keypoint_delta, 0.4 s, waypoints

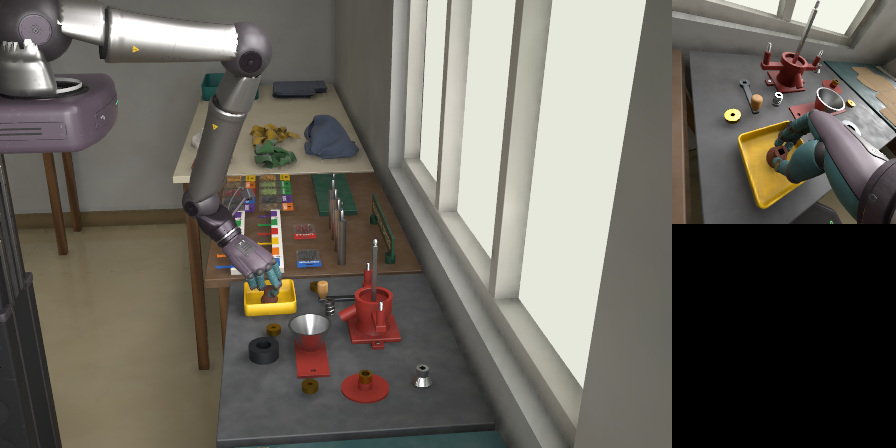R -145 711 1361, 19 96 22, 77 0 -63, 14, tips 15 31 124, 24 59 126, 6 60 125, -10 42 56, -22 42 51. Base. Camera 751, 0 38 92, 100 0 0

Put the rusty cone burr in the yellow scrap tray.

R500505500493500506507500494t500494500i500506500m500506500r500499500l500500500 B500500500
